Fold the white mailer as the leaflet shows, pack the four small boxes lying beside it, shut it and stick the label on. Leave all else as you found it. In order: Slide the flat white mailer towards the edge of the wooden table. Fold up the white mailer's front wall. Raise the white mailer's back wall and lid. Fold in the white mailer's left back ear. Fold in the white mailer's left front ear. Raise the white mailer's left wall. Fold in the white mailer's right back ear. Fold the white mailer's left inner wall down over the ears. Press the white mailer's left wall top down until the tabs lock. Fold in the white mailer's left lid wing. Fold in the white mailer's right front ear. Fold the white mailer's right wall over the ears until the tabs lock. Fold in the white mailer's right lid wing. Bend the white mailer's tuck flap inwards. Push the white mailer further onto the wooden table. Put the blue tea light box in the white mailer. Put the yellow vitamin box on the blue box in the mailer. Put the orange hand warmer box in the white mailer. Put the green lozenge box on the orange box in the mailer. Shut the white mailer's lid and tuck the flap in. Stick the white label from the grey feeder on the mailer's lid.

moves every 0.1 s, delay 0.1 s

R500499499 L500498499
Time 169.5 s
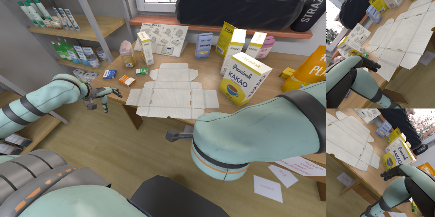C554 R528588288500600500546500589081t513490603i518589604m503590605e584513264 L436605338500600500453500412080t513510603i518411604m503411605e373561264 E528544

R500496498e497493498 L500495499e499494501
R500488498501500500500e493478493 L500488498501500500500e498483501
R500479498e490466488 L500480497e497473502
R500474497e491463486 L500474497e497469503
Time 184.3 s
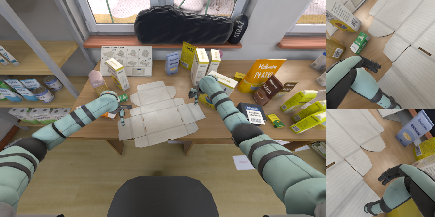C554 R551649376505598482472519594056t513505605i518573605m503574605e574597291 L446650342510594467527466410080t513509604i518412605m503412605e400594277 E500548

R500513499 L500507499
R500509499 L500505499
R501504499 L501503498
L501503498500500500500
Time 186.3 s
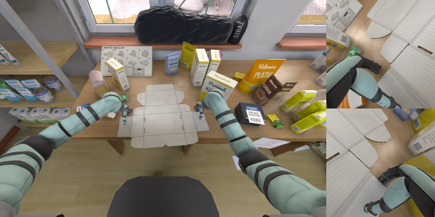C553 R558655354500596474499526596056t513505605i518573605m504574605e581612273 L448653348500596473502473404080t513509604i518412605m504418606e403595280 E500548

Lm500490499
Ri500498500 Lm500489499
Lm500489499
Rm500499500 Lm500489499 B499500500
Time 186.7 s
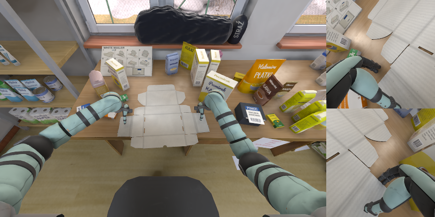C553 R559654352500596472501528596057t513505605i518574606m504574605e581613272 L449654349500597474500474403080t513509604i518412605m504415605e403595280 E500548

Lm499489498 B490500500
Lm499489498 B476500500
Ri500496500 B464500500
Lm500500501 B462501501
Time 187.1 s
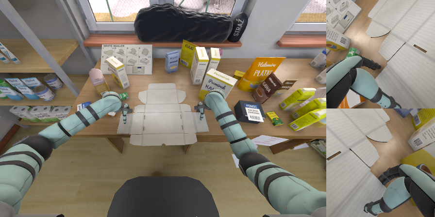C554 R558654351500596472501528596058t513505605i518576605m504574605e581612272 L449653348500597474500474403080t513509604i518412605m504399602e402594279 E500548

Ri500495500m500499500 Lm500508504 B470501501
Ri500498500 Lm500509503 B485500500
Ri500501500 Lm500508502
Ri500502500 Lm500509501
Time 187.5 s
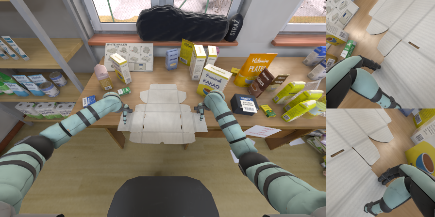C553 R559654354500596472501528596055t513505605i518571605m504573605e581613276 L449653351500597474500474403080t513509604i518412604m504405604e403595284 E500548

Ri500504500m500502500 Lm500507501
Ri500509500
R501500496500501500500i500514501
Ri500514500 Lm501499501
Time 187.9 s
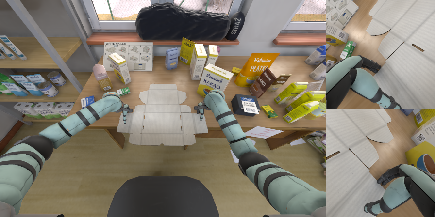C553 R559654352500596472501528596052t513505605i518566605m504573605e581612272 L449654349500597474500474403080t513509604i518412605m503413605e403595280 E500548

Ri500514500
R501502500i500514499
Ri500507500 Lm500500501
R500498498500500500500 L501498499500500500500t500503499i500497499m500496500
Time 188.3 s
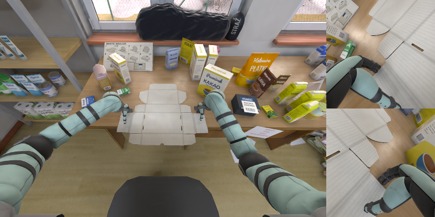C553 R559654352499596472501528596056t513505605i518574605m504574605e581613272 L448653350500597474500474403080t513509604i518412604m503413605e403595280 E500548

R495488491501500500500 L509490496t500510495i500492495m501488495
R490477482502500500500 L519481493500501500500t501514492i500486491m501484491
R487479477506498501500i500497500 L523481493501505500500t501515491i500485490m500487491
R484488475510497501500i500495500 L524487494502511499500t499510493i500488491m500491493
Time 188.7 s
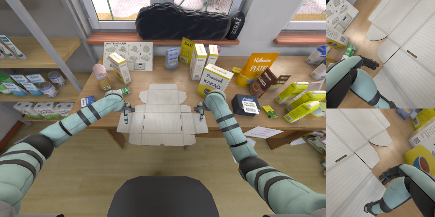C554 R556648347499597475501525597059t513505605i518579605m504574605e581615268 L454649347499597475498475403080t513519599i517403600m504401600e403594280 E500548

R482495476512497501500 L522495496504515499500t499505496i500495496
R481499476513497502500 L520501498505517499500
R481500477514496502500 L518503500504518498500
R482499477514496502500 L518502500504518498500
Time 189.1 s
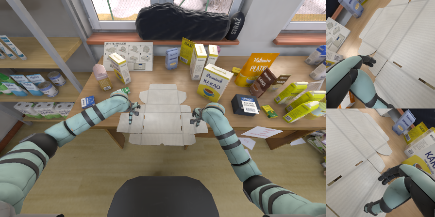C554 R547647337498600494495506600056t513505605i518574605m504574605e582620255 L463648347495598481475481405080t512526593i518395594m504395595e405595282 E500548

R482499477514496502500 L518503499505517499500
R482500477514496502500 L518503499505517499500
R482500477514497502500 L518502500505518498500
R482500477514497502500 L518502500505518498500
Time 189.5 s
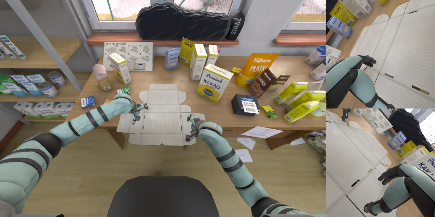C554 R539647328495599516490483598056t513505605i518574605m504574605e584623240 L471649347493599490450488414080t512526593i518395594m504395595e407596283 E500548

R482500478514496502500 L518503499505518498500
R482500478514496502500 L518503499505518499500
R482501477514496501500e500498471 L517503499505517499500
R482501477514496501500e497498471 L517503500505517498500
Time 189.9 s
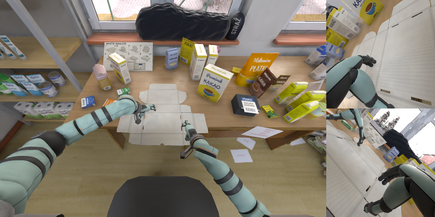C553 R531647319492593537485462591056t513505605i518574605m504574605e584623226 L479651348493600499428495431080t512526593i518395594m504395595e410596284 E500548

R483501478514497502500e492498470 L518503500505518498500
R484502480514497502500 L517503499505518499500
R486508485511497502500 L517502499505518499500
R489515490508498501500 L518502499504518499500
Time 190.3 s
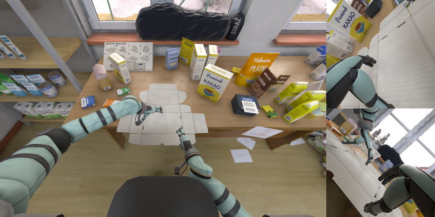C553 R523648311487583555482444581056t513505605i518574605m504574605e581622212 L487653348497600508412501453080t512526593i518395594m504395595e414596287 E500548

R493519496506499501500e482500489 L516504500504516499500
R495520500504500501500e488501499 L514506500504514499500
R496514505502500500500e497503509 L508510500503509499500
R497507511e504505518 L504515499501504500500
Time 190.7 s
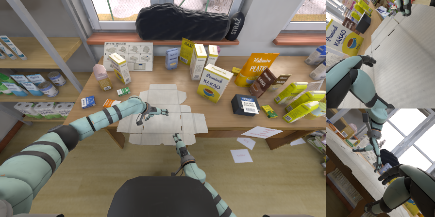C553 R520657310485578561482438576056t513505605i518574605m504574605e574622207 L494656349501599514403504475080t512526593i518395594m504395595e420596290 E500548

R499503514e504505519 L501515499500501503500
R499500514e501503516 L500513499499500506500t501499501
R499490510e503502511 L499513499499500504500
R500480507500500500500e508501507 Lt501497502i501503502m500500501
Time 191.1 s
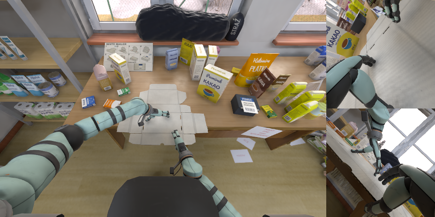C553 R519658317486578561482437576057t513504605i518574605m504574605e574624216 L495660350497599515403501477080t511528592i517393593m503393593e423597292 E500548

R501475507e509500508 Lt502493505i501507504m501502502
R501474509e509500511 Lt502488507i501511505m501505503
R500475512t499505500e508501515 Lt502483509i501513506m501506503
R500477515t499506500 Lt502482510i501514507
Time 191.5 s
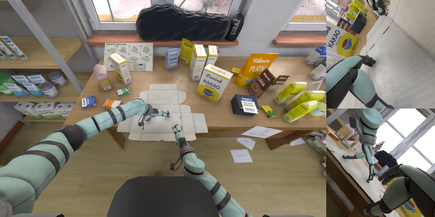C553 R519648319485578561482437576060t513501604i518574605m504574605e578624219 L495660350498599515403502477080t511528592i516394593m503394593e424597292 E500548

R501480519502500501500t499506500 Lt503478511i501516508m501507504
R501483522503500501500t499507500 Lt503475512i501518508m501508504
R501488524504500501500t499509500
R501494527505500501500t499511500 Lt503477511
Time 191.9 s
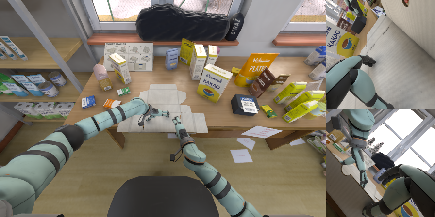C553 R519640327485575564483434573062t513500604i518574605m504574605e579625227 L495659350498599515403501477080t510526593i516395594m502394593e424597292 E500548

R501500527505500501500t498512500 Li501517507
R501505526505500501500t498512500
R501510521t498513500e493501511 Lt503479510i501516507m501507503
R501513515502500500500e497500510
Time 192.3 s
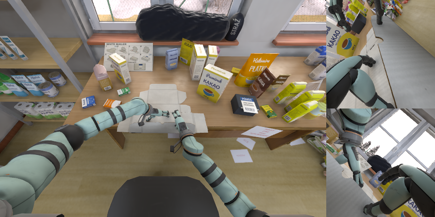C553 R519641338484570569484429568057t513504604i518574605m504574605e576626233 L495659350498599515403501477080t510526593i516395594m502394593e424597292 E500548

R501514510e498500506
R501514508e498501504 Lt503480510i501515507
R502512509t500504501e497501503 L499513501t503481510
R502510510t501500501e496501502 Lt504482509i502514507m502506503
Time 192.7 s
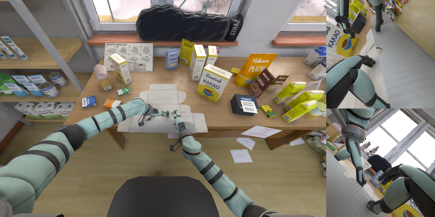C553 R519644340484570570483428568049t511513603i518574605m504574605e576626237 L495660351497599515403501476080t509525594i515395594m502395593e424597294 E500548

Rt502497502 Lt504482509
R501507510501500501500t502495502
Rt502493502 Lt504484508i502513506m501505503
R502505509t503492501 Lt503485508i502512506
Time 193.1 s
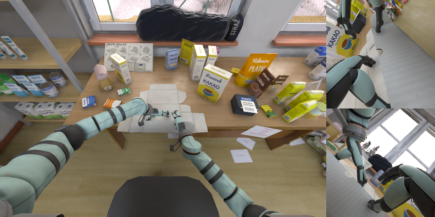C553 R519645340483570569484429568048t511514604i518574605m504574605e576626238 L495659351497599515403501476080t509525594i515395594m502395593e424597294 E500548

R501498505500500500500t504490501 Lt503486508i502511506
R501490499497500499500t504489500 Lt503486507m502504502
R501483493495500499500t504488500 L499508501499501499500t503490506i502508504m501503502
R501480488494500499500t502491500 L498502500500501497500t502497502i502502501m501500501
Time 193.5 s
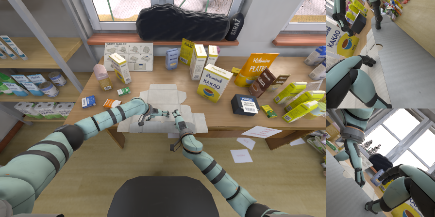C553 R519641337484573566483432571055t514506605i518574605m504574605e578625237 L495659350498599515403502477080t511526593i516396594m503395594e424597292 E500548

R502477486491500498500 L498494500500500497500t502501499i502497498m500497499
R502475486488500497500t499499500 L497487499t501499501i501499501m500499501
R500477490489500498500t498502500 L489486498497495496500t501495504i500506505m500506505
R499481496492500499500t498505500 L478489496494489494500t500490507i500512508m500511508
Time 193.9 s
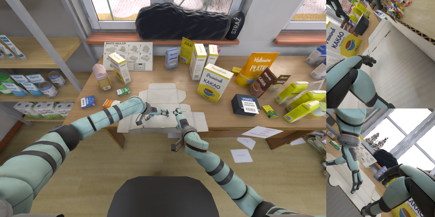C554 R520631330487583555481444581062t515499605i518574605m504574605e582624236 L493656348502599514403505476080t513526593i518395595m503394595e420596289 E500548

R498481500493500499500t498505500e494499516 L472493495492486493500t500490507i500515509m500512508
R498478502492501500500e490499520 L471494495491485493500t500492504i500508504m500512506
R498477503491501500500t499503500 L471496495491486493500t500495502i500506503m500505503
R499477503490501499500 L471496496491486493500t500495502i500503501m500505502
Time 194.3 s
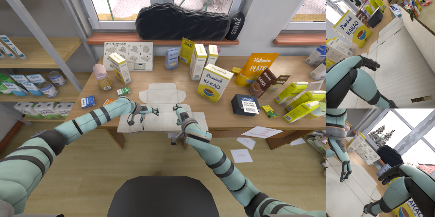C554 R519623331487589544482454587058t513504605i518574605m504574605e580624243 L482653347510599502411510455080t513516601i518410603m503408604e410595285 E500548

R499477503490501499500e482497524 L471496496491485493500t500495503
R498478503491501500500e488494528 L471495496491485493500t500500499i500503501
R498478503491501500500e488492530 L471495495491486493500t500482503i500515504m500510501
R499477503491500500500e486491530 L471496495491486493500t500497501i500500501m500501500
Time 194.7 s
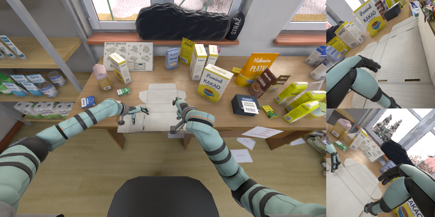C554 R518614332488595530482468593056t513505605i518574605m504574605e572623254 L469651345522597492425512435080t513513602i518413605m503411605e400594278 E500548

R499477503491500500500e485489529 L472496495492486493500
R499478503491501499500e483488529 L472496495492486493500
R498478504491501499500e483486528 L471496495491485493500
R497479505491501500500e484485527 L471496495491485493500
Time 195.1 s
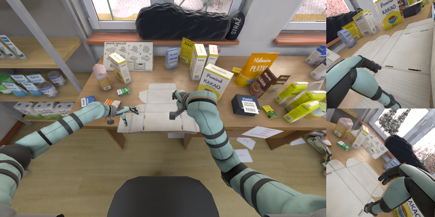C554 R517604333489598517483481597056t513505605i518574605m504574605e566618266 L456650343535593486443509419080t513508604i518415605m503413605e392592271 E500548

R496479507492500500500e487484526 L473497495492487494500
R496481508493500500500e489483525 L477501495493488494500
R495481510494501501500e492482524 L486509497495492496500
R494482511495501501500e495481523 L495517498
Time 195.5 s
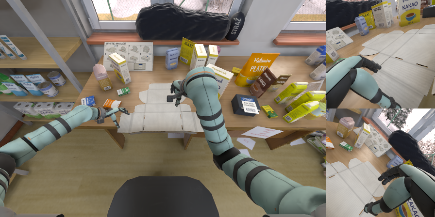C554 R515595337488599505483493598056t513505605i518574605m504574605e559611278 L445650341547587483461504408080t513509604i518414605m503412605e387590265 E500548

R494483512495500502500e499480523 L500518499
R493484513495500502500e503478523 L501515499
R492485514496500502500e505477523 L501510497505500501500
R491485517497500502500e507476522 L502508496510500501500m498498501
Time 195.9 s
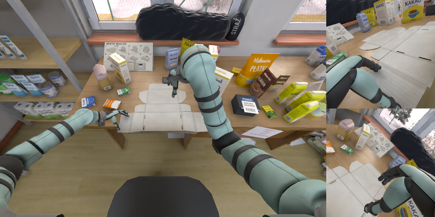C553 R511588343486599497484501599056t513505605i518574605m504574605e558602289 L444656342548587485462506408080t513510604i518414605m506413604e389594264 E500548

R490487519497501502500e506475520 L502506496514500501500m497498501
R489487520497501503500e506475518 L502504495517500500500
R488487520498500503500e505475517 L503504494519500499500t493495501m496498501
R488488520499500503500e503475515 L503504494520500500500t491494502
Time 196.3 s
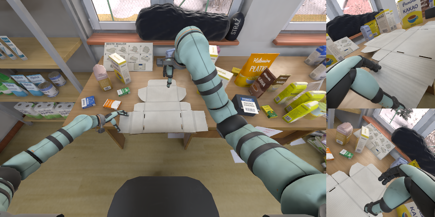C553 R506583351483598492484506599056t513505605i518574605m504574605e560591298 L444655342547588504462524411080t519513602i518414605m505412605e389597257 E500548

R488488521499500503500e502475514 L503504494521500500500t490493502
R488488522498500503500e499475513 L503504495521500499500t489493501m497500500
R488489522498500503500e494477510 L503505496520500499500t488492501
R487489522499500503500e493476509 L503505496521500500500t487492501
